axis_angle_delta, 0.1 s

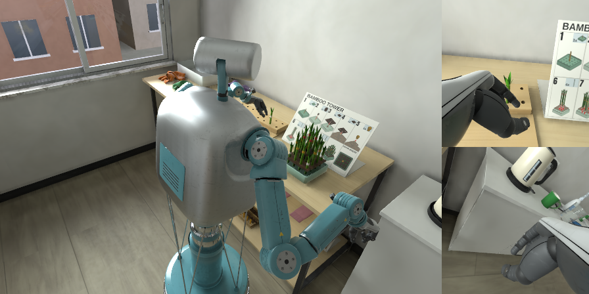R 324 -500 59, 0 0 -100, 82 -57 0, 13, tips 15 27 124, 15 67 125, 7 44 74. L 585 271 146, 18 -65 -74, -92 -38 12, 13, tips 16 -27 124, 15 -66 125, 7 -43 74. Base. Camera -452 -688 879, 50 65 -57, 81 -59 2

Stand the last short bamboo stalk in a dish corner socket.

right position: 0.0 0.0 0.0; gripper: 1.3; thumb: 0.0 0.0 0.0; index: 0.0 0.0 0.0; middle: 0.0 0.0 -0.1
left position: 3.3 4.4 0.0; rotation: -0.08 -0.77 -0.63 4.7; gripper: 1.3; thumb: 0.0 0.1 0.0; index: 0.0 0.0 0.0; middle: 0.0 0.0 0.0
base: 0.0 0.0 0.0
